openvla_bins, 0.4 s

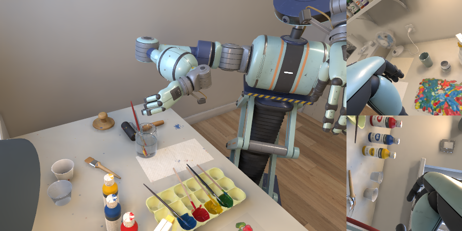R -95 -27 848, -88 22 42, -29 45 -84, 30, tips 16 16 108, 16 78 109, 7 43 74, -10 40 66. L 308 -10 525, -6 83 55, 20 -53 82, 96, tips 15 12 123, 21 -106 124, 4 -106 125, -13 -107 122. Camera 680, 7 -83 -56

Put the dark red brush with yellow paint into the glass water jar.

150 115 94 124 141 107 124 128 122 137 128 134 138 128 128 128 128 128 128 128 128 128 128 128 128 255 128 128 128 128 128 128 128 128 128 128 128 128
